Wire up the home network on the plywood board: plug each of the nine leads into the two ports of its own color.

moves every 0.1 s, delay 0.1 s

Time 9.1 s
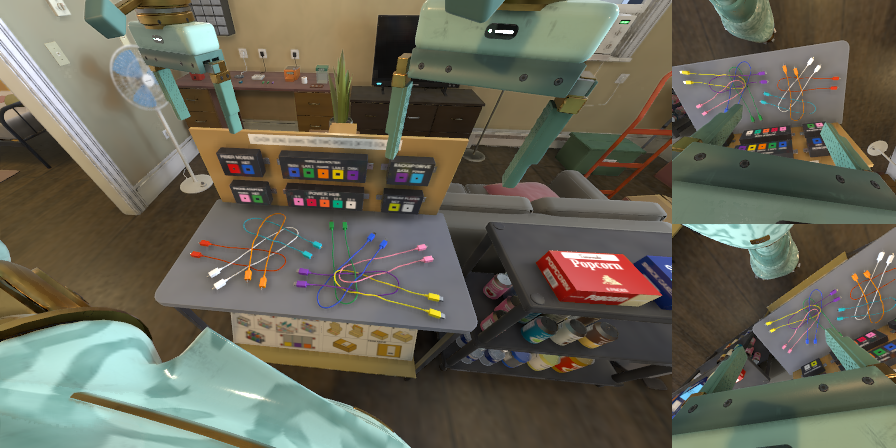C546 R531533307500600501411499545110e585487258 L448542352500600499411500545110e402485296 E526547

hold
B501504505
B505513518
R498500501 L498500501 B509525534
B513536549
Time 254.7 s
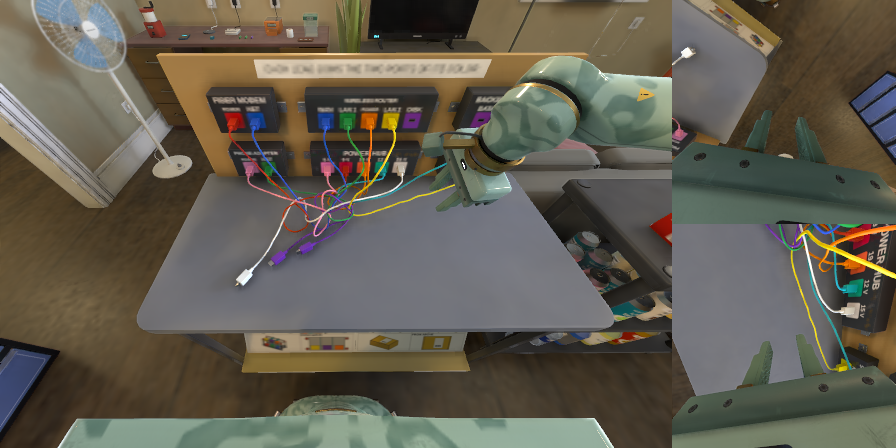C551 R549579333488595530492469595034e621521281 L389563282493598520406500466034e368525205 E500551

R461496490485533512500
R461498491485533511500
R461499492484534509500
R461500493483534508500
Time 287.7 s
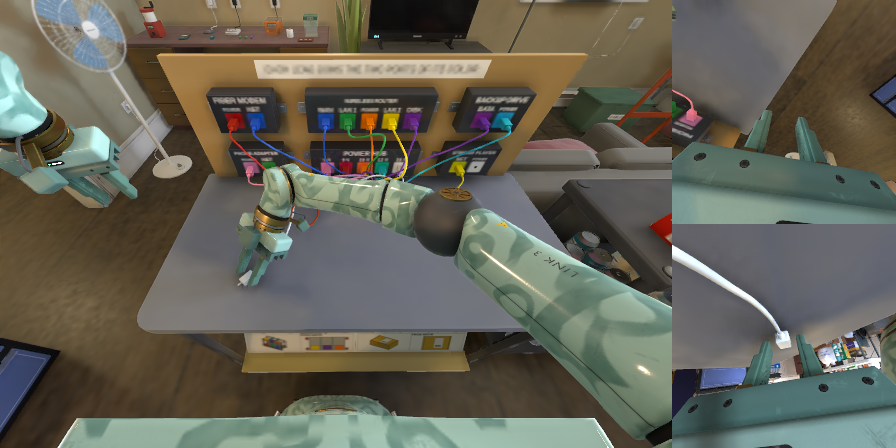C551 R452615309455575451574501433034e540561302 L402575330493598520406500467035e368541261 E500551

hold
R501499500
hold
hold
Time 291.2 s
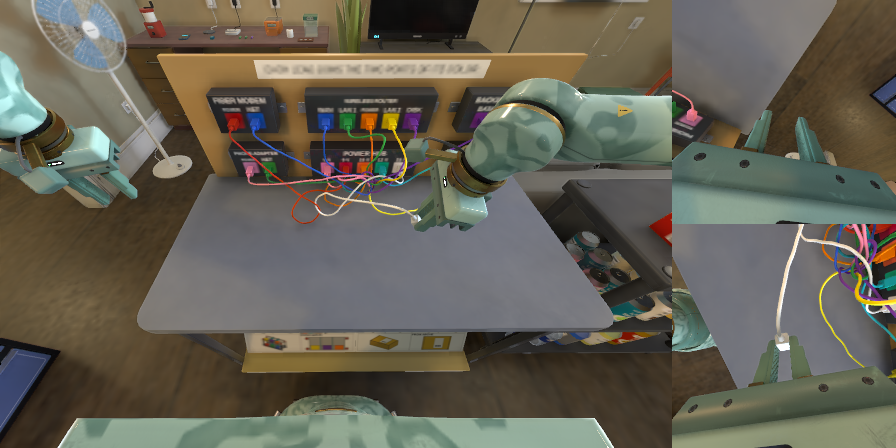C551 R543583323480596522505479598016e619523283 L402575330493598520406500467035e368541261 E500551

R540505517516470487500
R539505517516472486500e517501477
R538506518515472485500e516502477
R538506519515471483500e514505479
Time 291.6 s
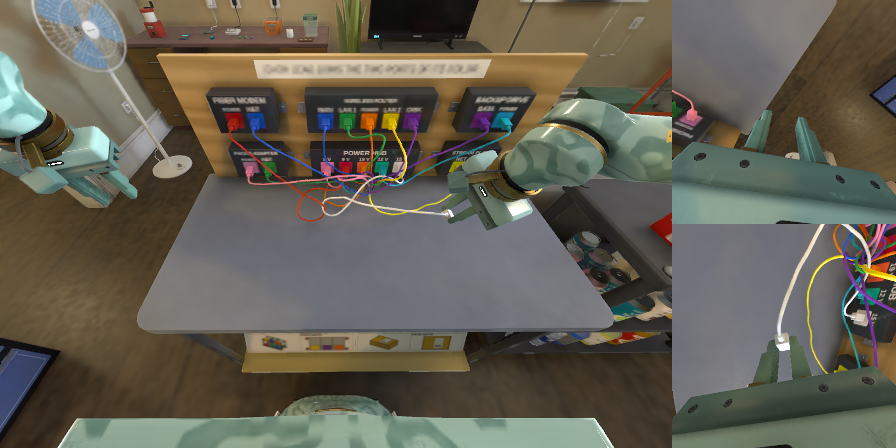C551 R562586331487591539453460579016e629524270 L402575330493598520406500467035e368541261 E500551

R538507521515472481500e512506481
R537507522514473480500e510506484
R535508523513473480500e507506487
R534508525513474479500
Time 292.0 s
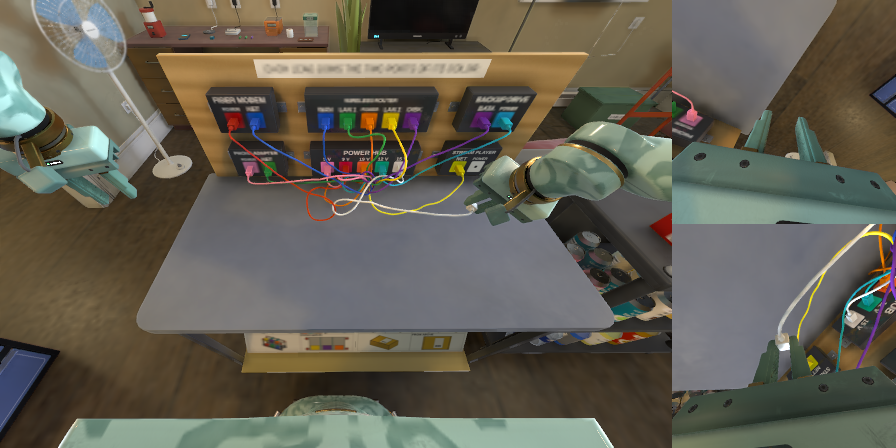C551 R576589339493585551420465548016e632526264 L402575330493598520406500467035e368541261 E500551

R535509528513475478500e504511492
R534511531511478479500
R533513538509482482500
R530514543507486485500
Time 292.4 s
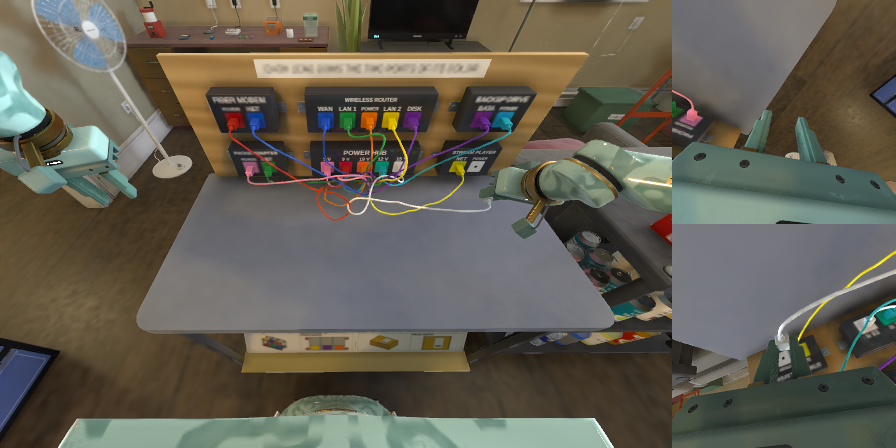C551 R592593352498577564401489511016e634529261 L402575330493598520406500467035e368541261 E500551

R522513541504493491500
R513511535502498497500
R506507526
R502504518
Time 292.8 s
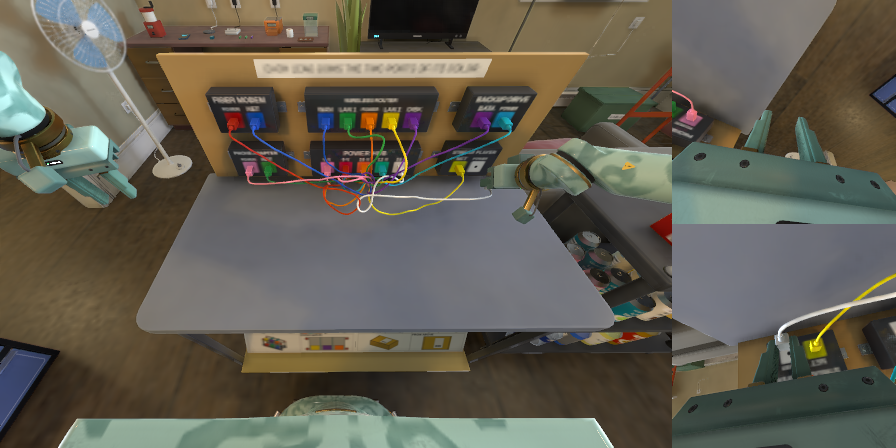C551 R600599369500574568400500501016e630530270 L402575330493598520406500467035e368541261 E500551

R500502509
R499501504
R499500501500500500500
hold
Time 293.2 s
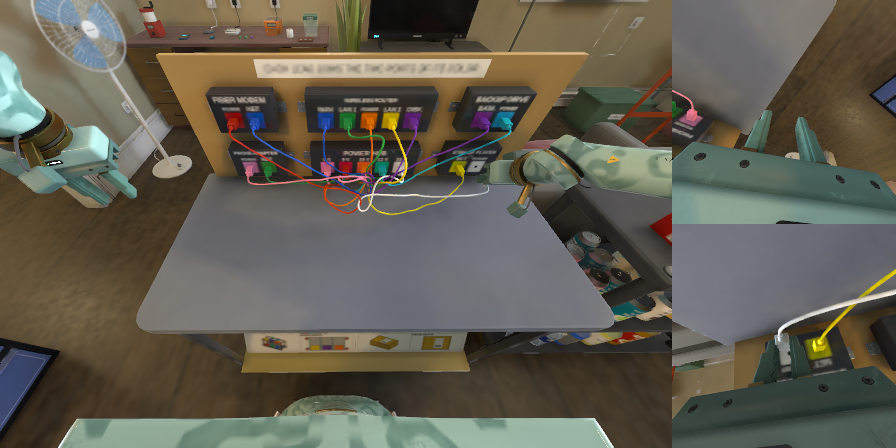C551 R601600373500574568400500501016e627531274 L402575330493598520406500467035e368541261 E500551

hold
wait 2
R500499508500499499500
R500498516501498498500
R500498518
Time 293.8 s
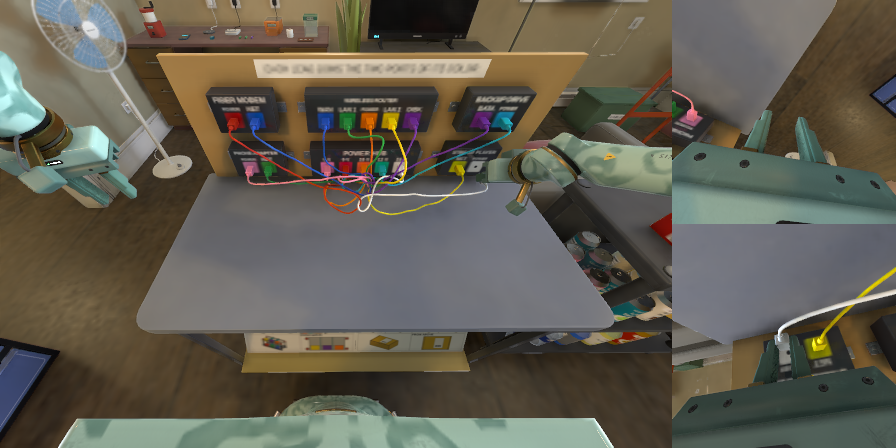C551 R600600375500573568400500500016e626531275 L402575330493598520406500467035e368541261 E500551

R500499516500499499500
R500499515
R501499515501500500500
R501499518503500500500
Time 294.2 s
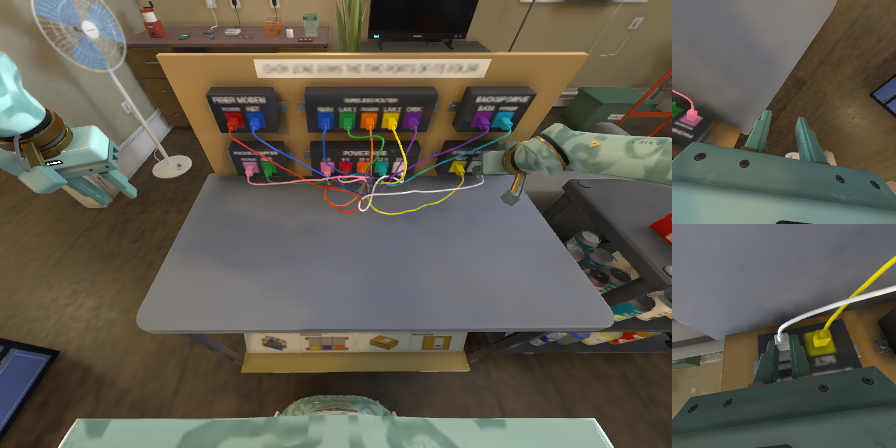C551 R600599382500574568400501499016e622531281 L402575330493598520406500467035e368541261 E500551

R501500520504500500500
R501500517
hold
R500502502500500500500
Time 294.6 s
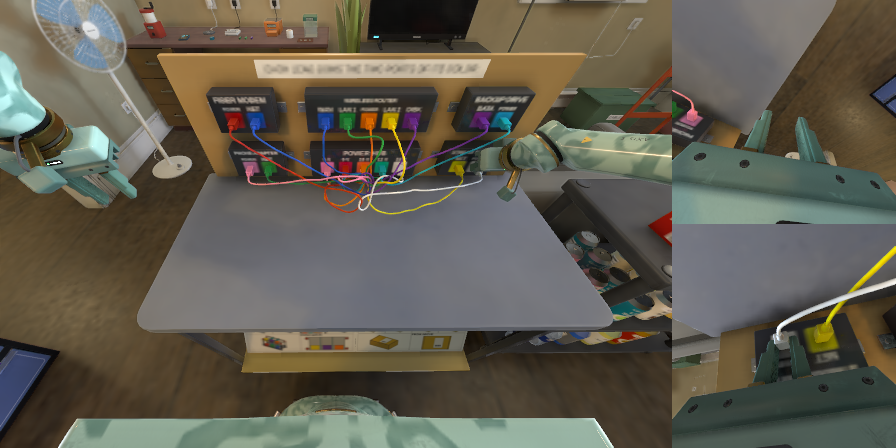C551 R600599385500573569400501499016e620532284 L403575330493598520406500467035e368541261 E500551

hold
R500502503
R500502503500499500500
hold
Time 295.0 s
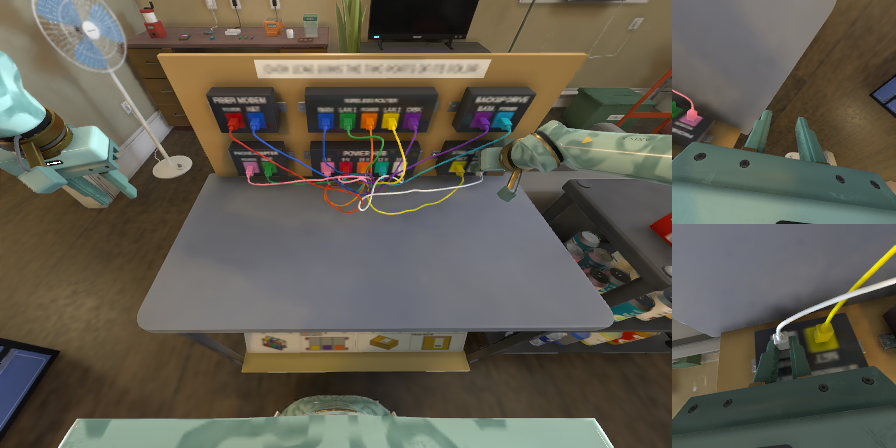C551 R601599385500573568400501500016e620532283 L403575330493598520406500467035e368541261 E500551

R500501502
hold
R500501500
hold
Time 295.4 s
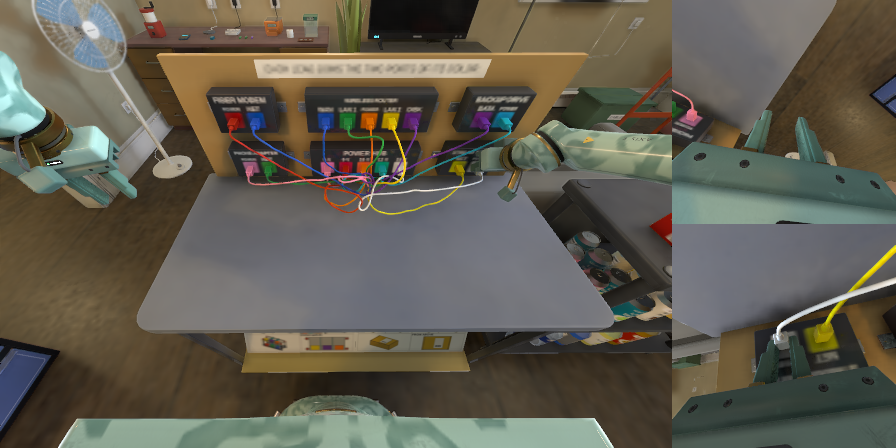C551 R601599384500573568400501500016e621532283 L402575330493598520406500467035e368541261 E500551

R500500499
R500500497499499500500
R500501496
R499501496499499499500
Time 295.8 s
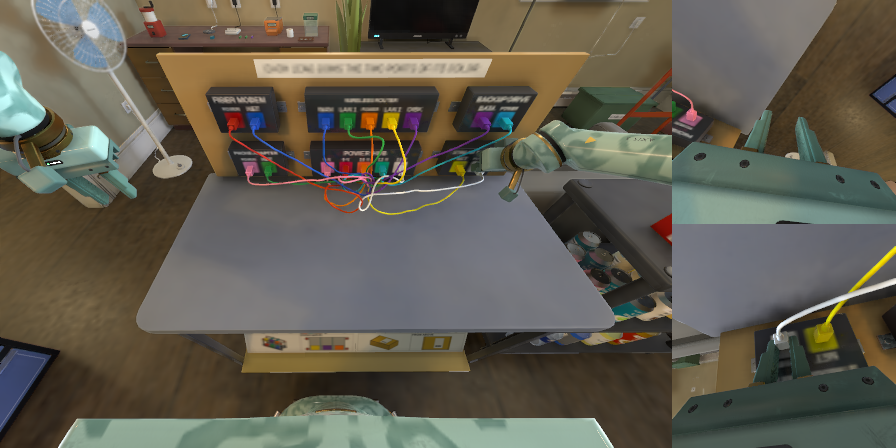C551 R601599384500573568400501499016e621531282 L402575330493598520406500467035e368541260 E500551

hold
hold
R500501496499499501518
hold
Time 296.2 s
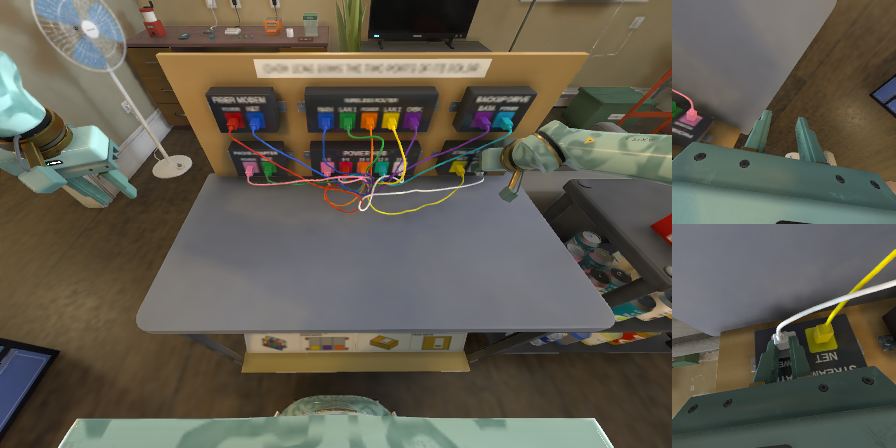C551 R601599384500573568400502498017e621531282 L402575330493598520406500467035e368541260 E500551

R500499497500500500500
hold
hold
hold
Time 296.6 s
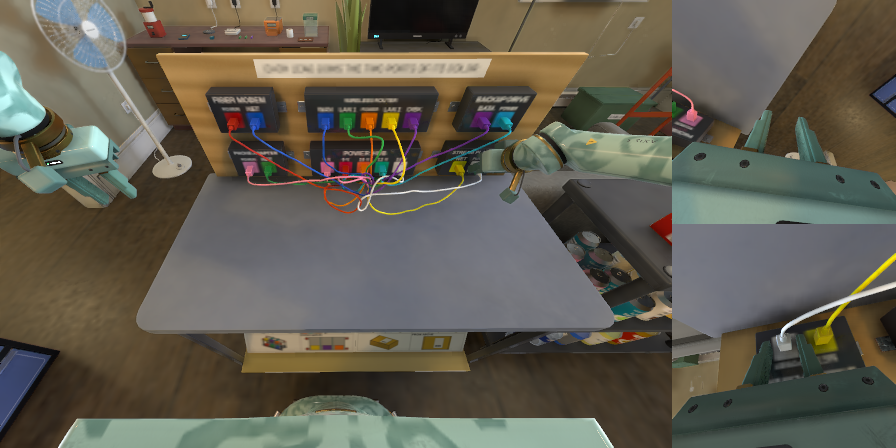C551 R601600383500573568400501498034e621531282 L402575330493598520406500467035e368541261 E500551

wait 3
R500499499
hold
hold
R500500500500500500466
hold
hold
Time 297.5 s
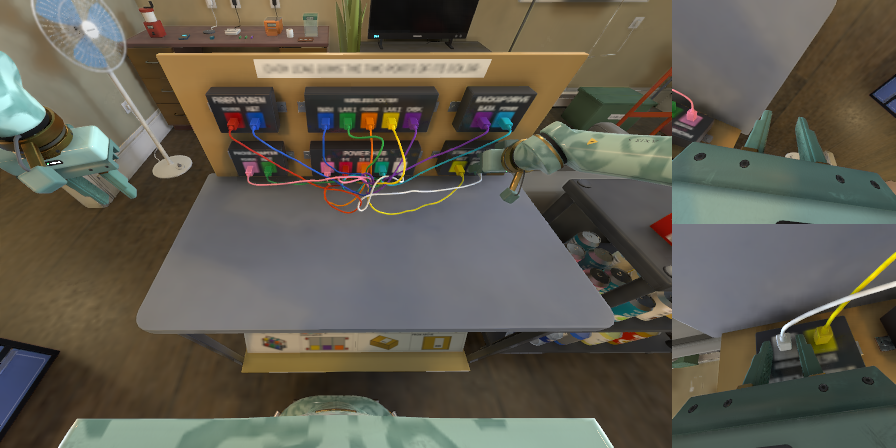C551 R601599383500573568400501498020e621531282 L402575330493598520406500467035e368541261 E500551

hold
R500499499
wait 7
R500499506502500500500
R500500512503500500500
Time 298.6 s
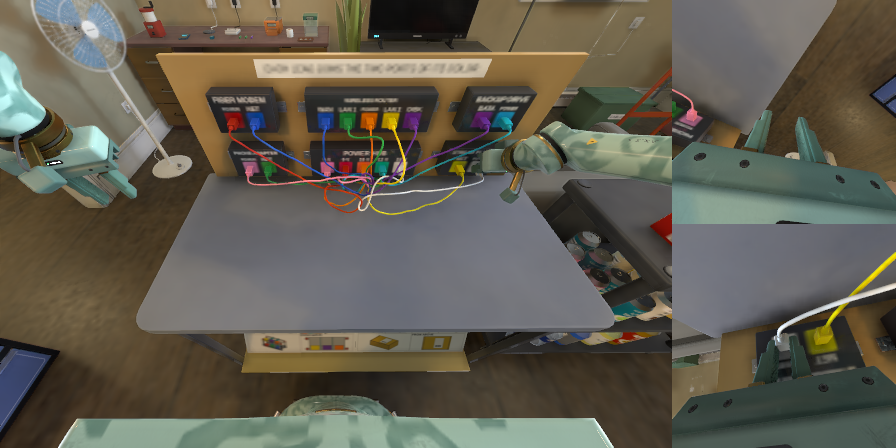C551 R601600384500573568400501498016e621532282 L402575330493598520406500467035e368541261 E500551

R501500513
hold
hold
hold
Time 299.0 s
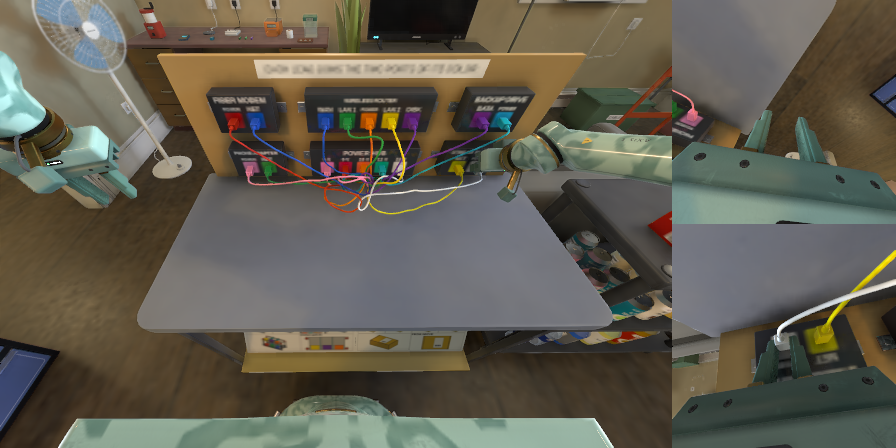C551 R600600385500573569400501498017e620532284 L403575330493598520406500467035e368541261 E500551

R501499503501500500500
R501499498499499500500
R500499498
R500499498
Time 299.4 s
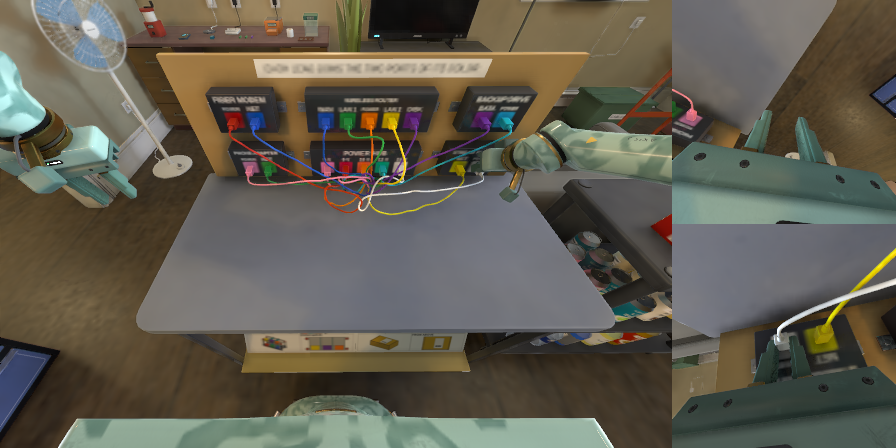C551 R601599383499573568400501498016e621532282 L402575330493598520406500467035e368541260 E500551

R500499499500500499500
hold
hold
R500499498500500500518
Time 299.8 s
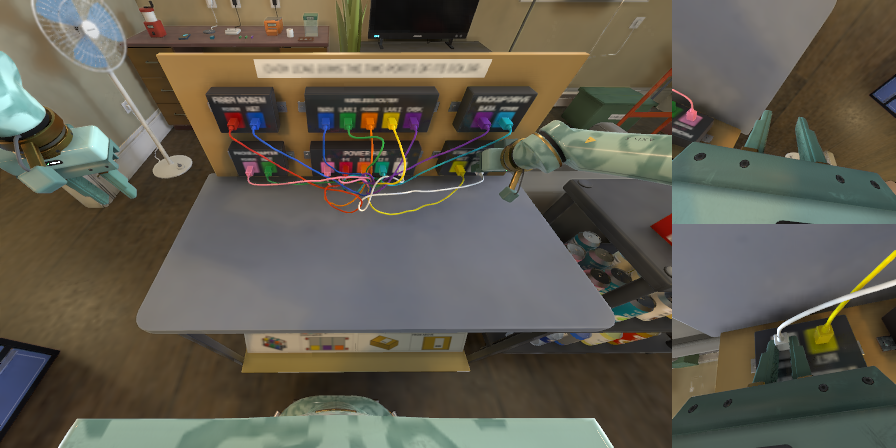C551 R601599384500573568400502498016e621531282 L402575330493598520406500467035e368541260 E500551

hold
hold
hold
hold
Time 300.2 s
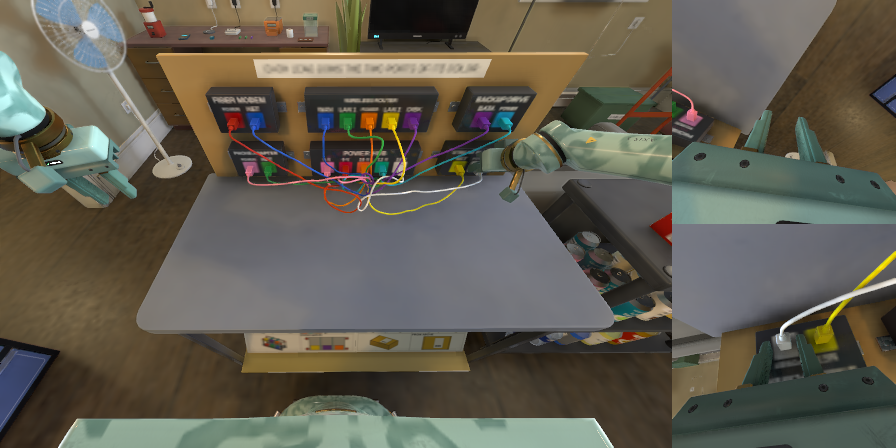C551 R601599383500573568400502498034e621531282 L402575330493598520406500467035e368541261 E500551

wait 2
R500495489
R501490477
R504485464
R506480457501500501500
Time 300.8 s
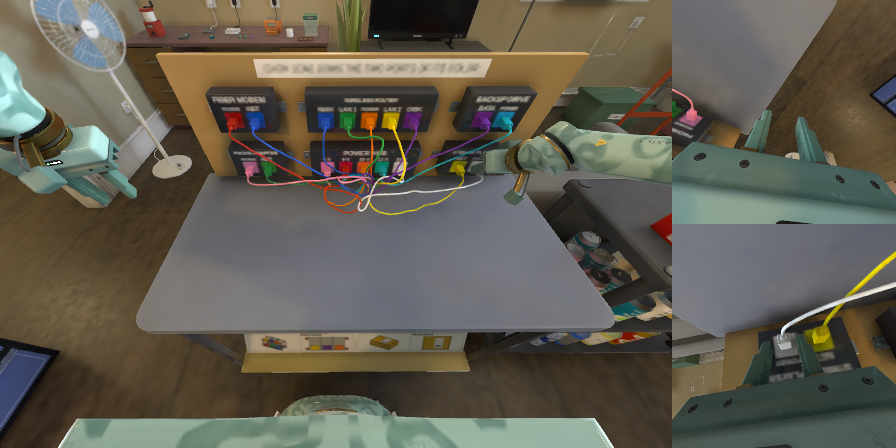C551 R601597377500573568400502498034e627530274 L402575330493598520406500467035e368541261 E500551

R508473453
R509466455501501501500
R507454468
R503446485
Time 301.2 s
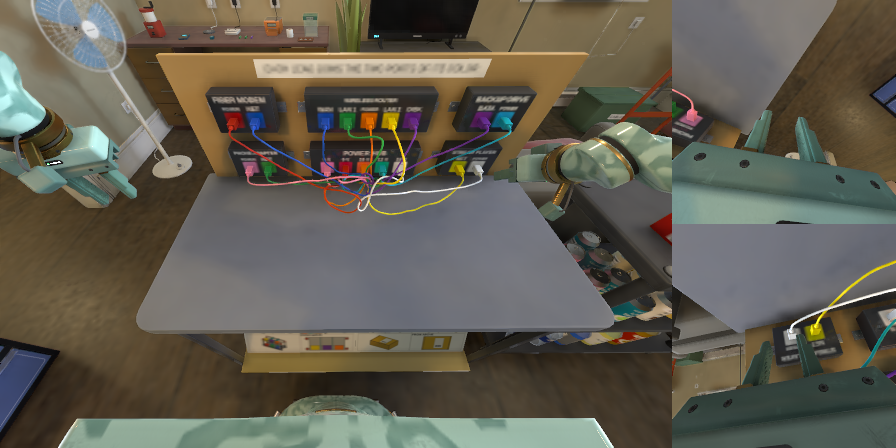C551 R604586360500572569400501499034e635529258 L402575330493598520406500467035e368541261 E500551

R499445506501500500500
R495450524e490476519
R492466540501501500500
R490483549
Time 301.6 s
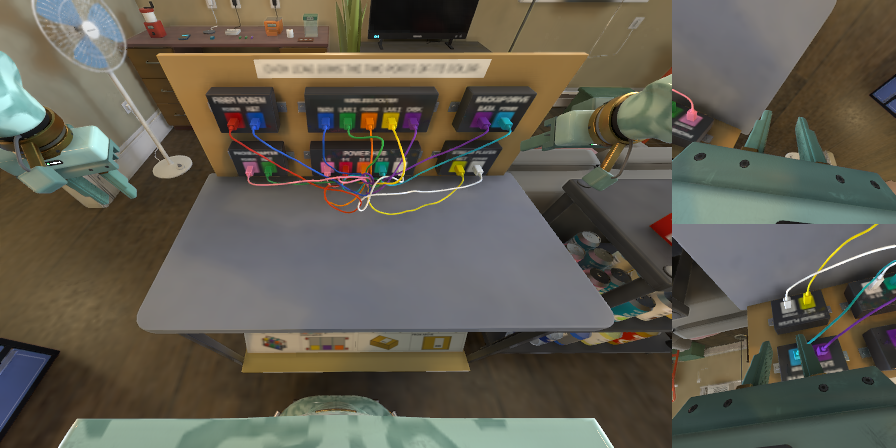C551 R604564361500571570400501499034e635524256 L402575330493598520406500467035e368541261 E500551

R492502545
R495514534
R498516521
R500513511
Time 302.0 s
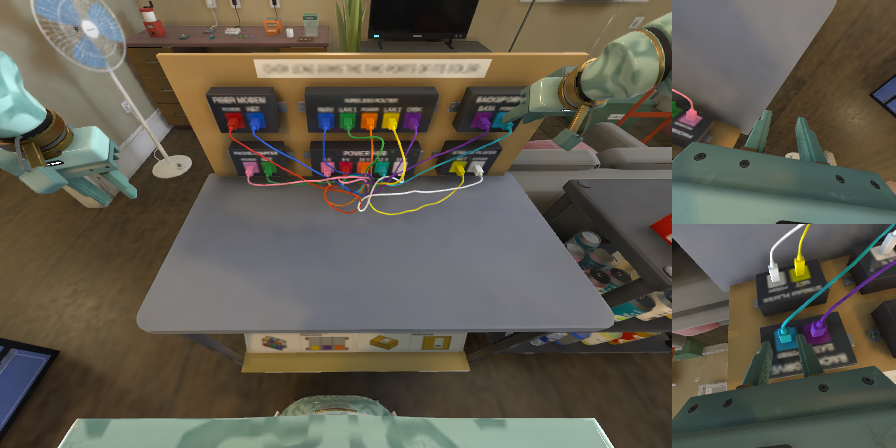C551 R601562379500571570400501500034e626519272 L403575330493598520406500467035e368541260 E500551

R500507505
hold
hold
hold
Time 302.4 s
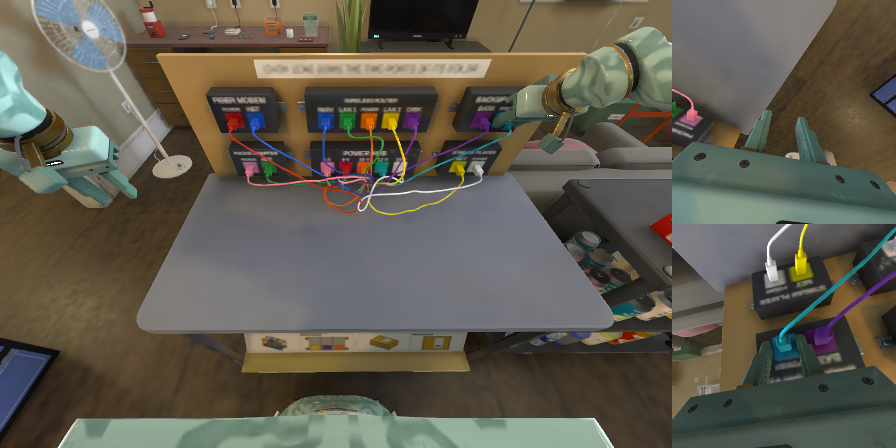C551 R600566383500571571400501500034e624520276 L402575330493598520406500467035e368541261 E500551

R500500499500500501466
hold
hold
hold
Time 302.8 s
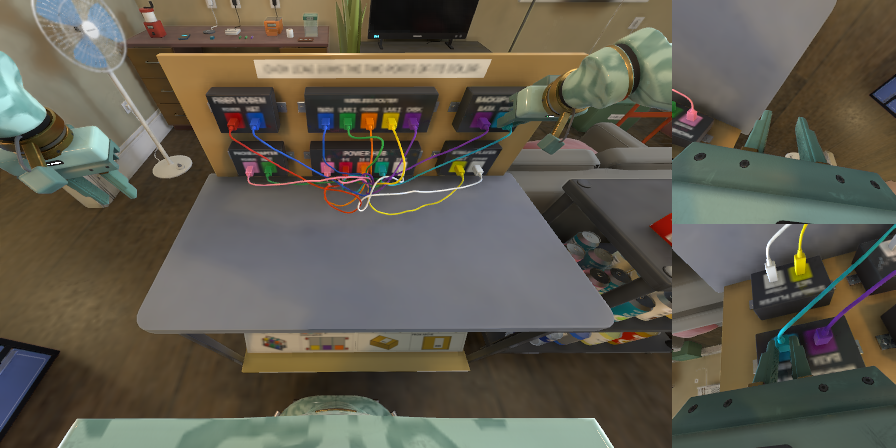C551 R600566383500571571400500500016e624520275 L402575330493598520406500467035e368541261 E500551

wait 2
R500499501
R500499503499501501500
R501499510500501501500
R501500517503500500500
R501500516
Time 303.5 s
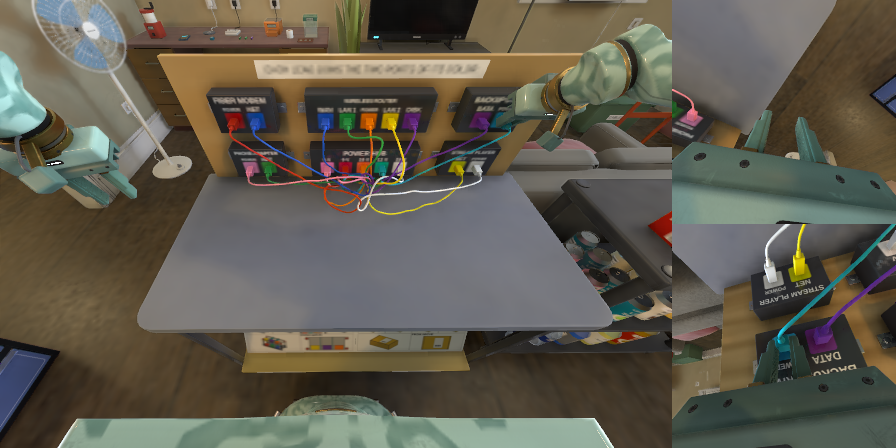C551 R600566384499572569400499500017e623520278 L402575330493598520406500467035e368541262 E500551

hold
hold
R501500504500501500500
R501500498498501500500
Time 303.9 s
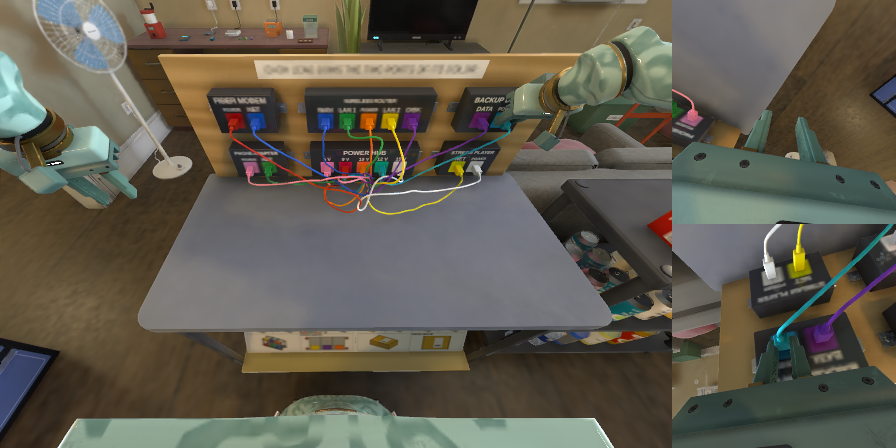C551 R600566385499571571400499500016e623521279 L402575330493598520406500467035e368541262 E500551

R501500498
R500500498
hold
hold
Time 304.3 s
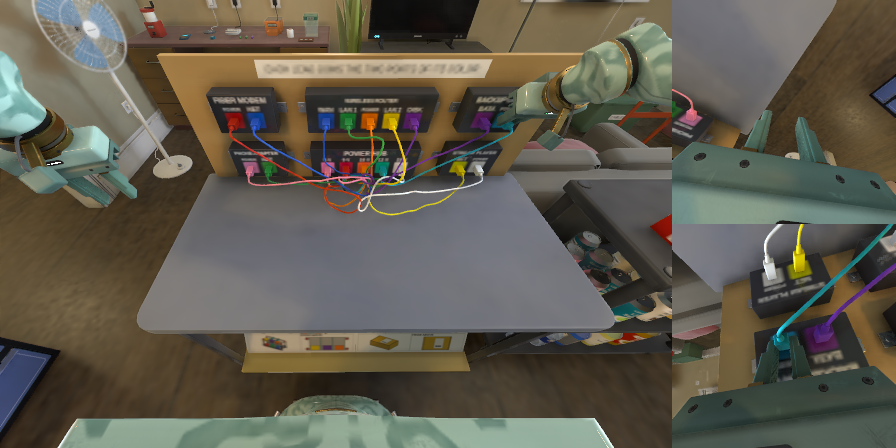C551 R601566384500572570400499501016e623520277 L402575330493598520406500467035e368541261 E500551

R500500499500500500518
hold
hold
R500500499
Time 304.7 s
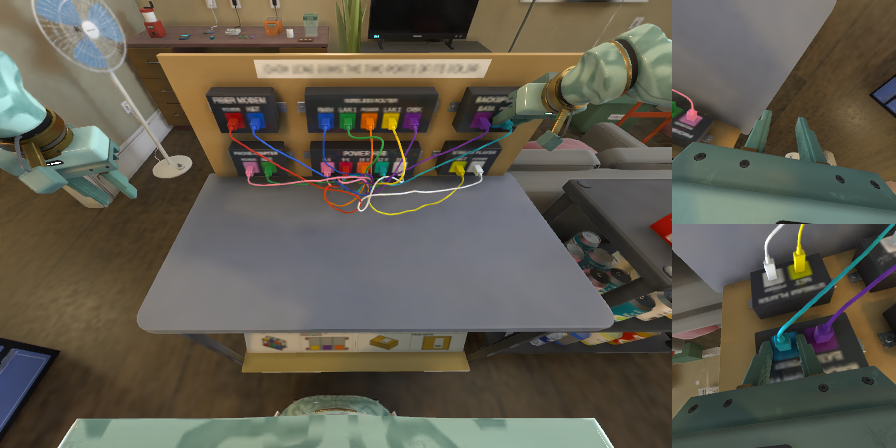C551 R601566384500572570400499501034e623520277 L402575330493598520406500467035e368541261 E500551

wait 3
R500494490
R499488479499500500500
R499484467497500500500
R498484457495500500500
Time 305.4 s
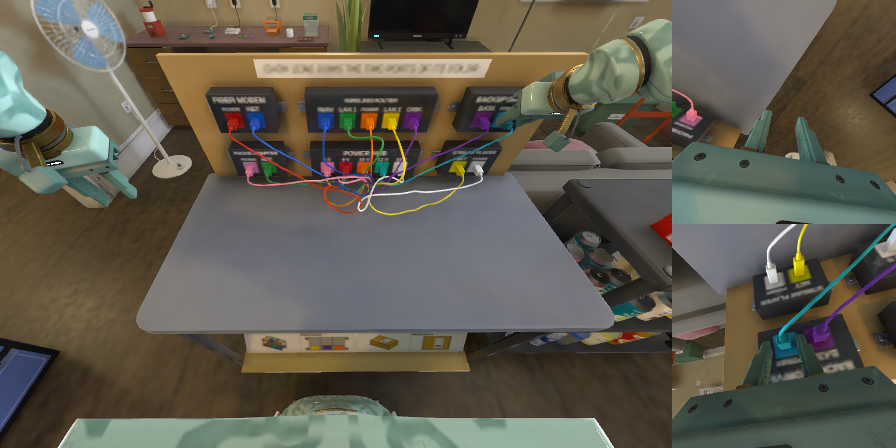C551 R600564379500572569400499501034e626519273 L402575330493598520406500467035e368541260 E500551

R496486449491499500500e514493470
R496490445487499500500
R495494443486500500500
R495496442486500500500
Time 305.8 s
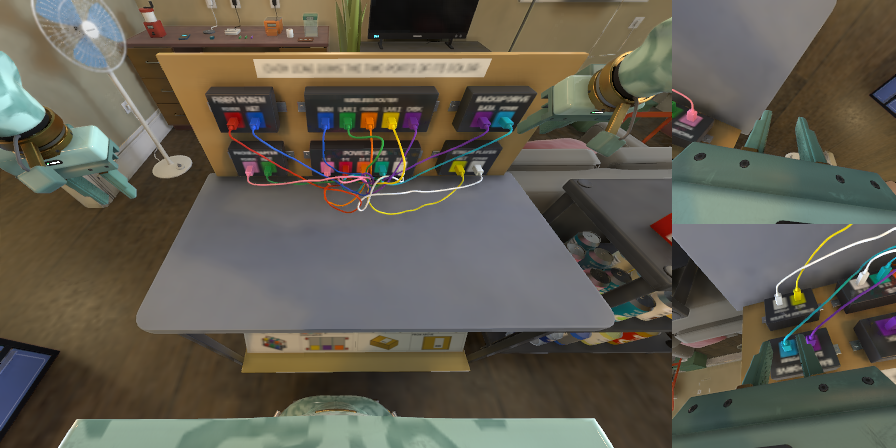C551 R599558359500580561400499501034e632517261 L402575330493598520406500467035e368541261 E500551

R496498448487500500500
R496500456489500500500
R497501468493500499500
R498501479
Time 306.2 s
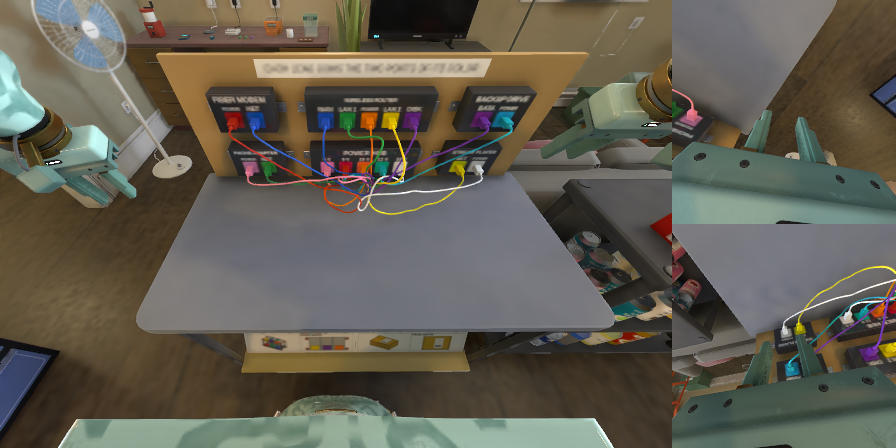C551 R597557337500589546400499501034e636520251 L402575330493598520406500467035e368541261 E500551

R499500489498500500500
hold
hold
hold
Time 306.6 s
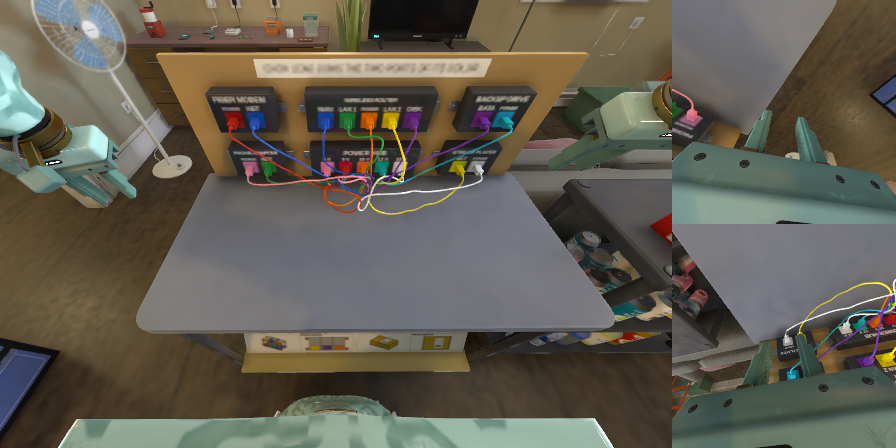C551 R597557331500590543400500501034e637521248 L402575330493598520406500467035e368541261 E500551

hold
hold
hold
hold
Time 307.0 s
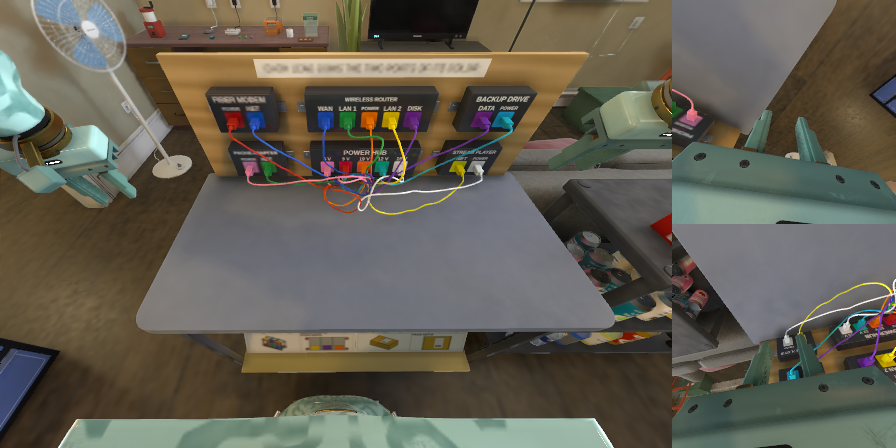C551 R597557331500590543400500501034e636521249 L402575330493598520406500467035e368541261 E500551

hold
hold
hold
hold
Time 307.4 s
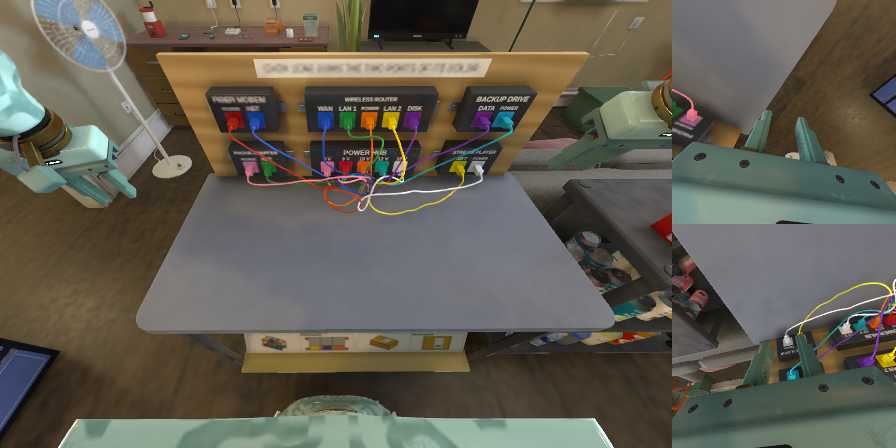C551 R597557331500590543400500501034e636521249 L402575330493598520406500467035e368541261 E500551

done
